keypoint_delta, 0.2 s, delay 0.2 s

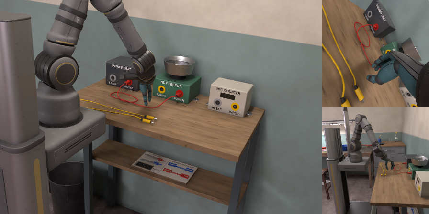R -19 526 1257, 11 99 -1, 8 1 100, 24, tips 12 21 104, 17 58 105, 3 58 105. Base. Camera 1381, 3 40 92, 100 -7 0

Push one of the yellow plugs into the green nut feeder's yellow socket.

R524505455488501501508500487t500500500i500500500m500500500 B500500500
